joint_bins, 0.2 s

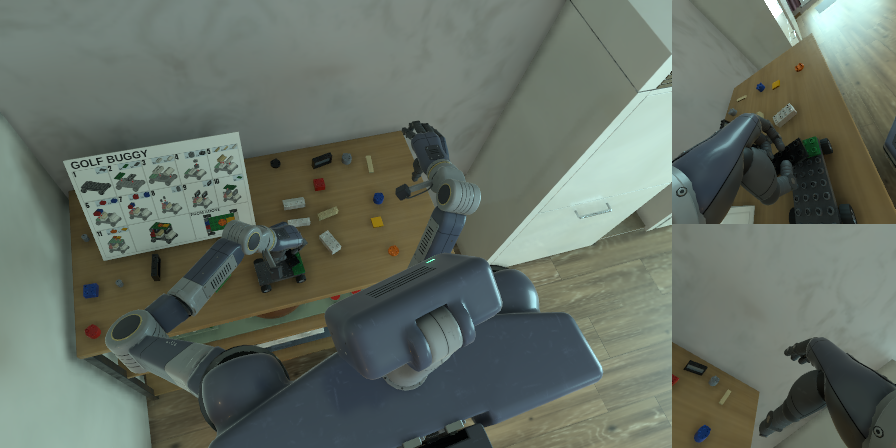R joints -15 28 38 123 3 -82 -23, 521 -300 332, 49 -10 -87, 86 -9 49, 96, tips 15 -12 123, 21 106 124, 4 106 125, -13 107 122, -28 104 102. L joints 38 58 -97 84 78 -48 -34, 464 28 77, 1 1 -100, -25 97 0, 8, tips 18 -31 107, 18 -62 108, 7 -44 65, -10 -42 58, -22 -40 53. Torso joints 619. Base. Camera -48 186 1268, 42 -23 -88, -34 -94 9

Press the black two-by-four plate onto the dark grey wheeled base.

128 128 128 128 128 128 128 255 128 128 128 128 128 128 128 128 128 128 128 128 128 128 128 138 124 130 112 161 109 56 0 128 128 128 128 128 128 128 128 128 128 128 128 128 128 128 128 128 128 128
